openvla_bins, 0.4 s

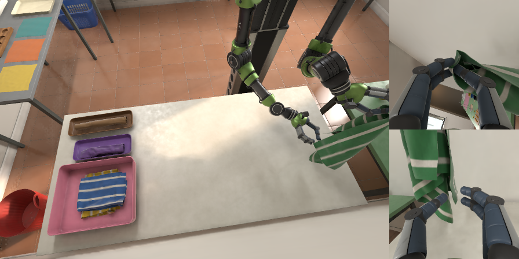R 594 48 915, 38 82 -42, -92 35 -16, 24, tips 0 -21 146, 12 20 146, -12 20 146. L 627 -67 582, 81 44 -39, 2 64 76, 0, tips 0 5 142, 12 -7 145, -12 -7 145. Base. Camera 1057, -1 -44 -90

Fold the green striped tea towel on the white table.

133 139 123 126 129 129 49 128 128 128 128 128 128 128 128 128 128 128 128 128 128 128 0 128 128 128 128 128 128 128 128 128 128 128 128
